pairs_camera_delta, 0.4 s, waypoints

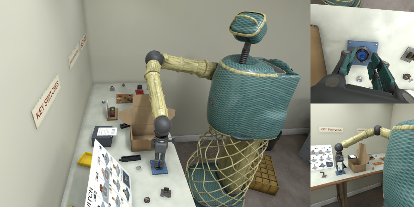R 22 304 1064, -5 86 50, -6 50 -86, 44. Base. Camera 850, 5 -86 -50

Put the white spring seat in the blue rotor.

position x=-15 y=-62 z=-33 rotation rx=-0.7 ry=+9.2 rz=+6.1 grip=+12 | base forward=+0 left=+0 turn_left=+0.0
